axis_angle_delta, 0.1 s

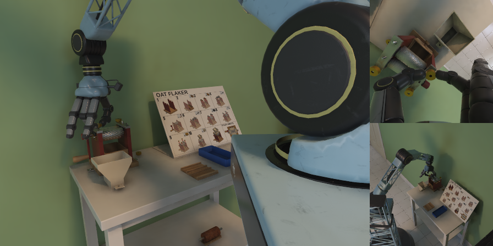R 593 -489 973, 0 0 -100, 18 98 0, 20, tips 0 -24 158, 30 108 171, 0 19 160, -30 105 171. Base. Camera 216 295 1155, 9 -97 -22, -100 -9 -4

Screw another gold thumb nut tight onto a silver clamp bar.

position: 0.0 0.0 -0.3; gripper: 0.5; thumb: 0.0 0.3 -0.2; index: 0.0 0.5 -0.4; middle: 0.0 -0.5 -0.2; ring: 0.0 0.0 0.0
base: 0.0 0.0 0.0
